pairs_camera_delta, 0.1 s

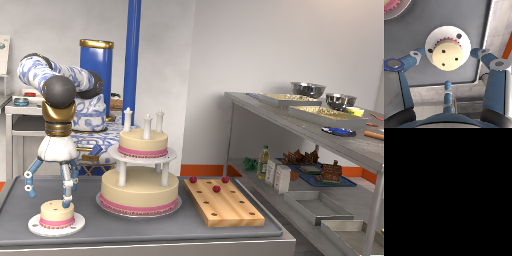R -327 159 984, -9 97 22, -39 17 -91, 98, tips 0 -57 147, 49 28 147, -49 28 147. Base. Camera 480, 9 -97 -21

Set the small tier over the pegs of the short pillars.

position x=-2 y=+20 z=+4 grip=+1 thumb thumb_x=+0 thumb_y=+0 thumb_z=+0 index index_x=+0 index_y=+0 index_z=+0 middle middle_x=+0 middle_y=+0 middle_z=+0 | base forward=+0 left=+0 turn_left=+0.0
